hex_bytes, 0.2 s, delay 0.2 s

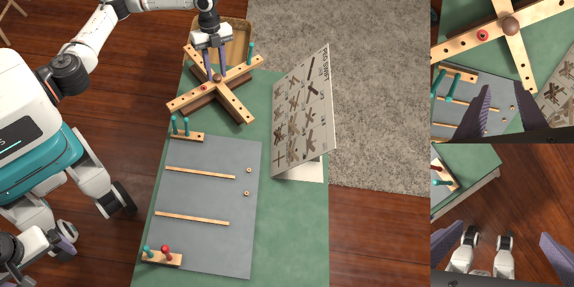R -371 844 124, 0 100 0, -78 0 -63, 128. L 26 949 779, 14 93 -33, 93 -1 37, 39. Base. Camera 1172, 2 88 47, 100 -2 0

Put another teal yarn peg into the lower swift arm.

8008008008008008000006F265A8F389083A9ABB14800800800
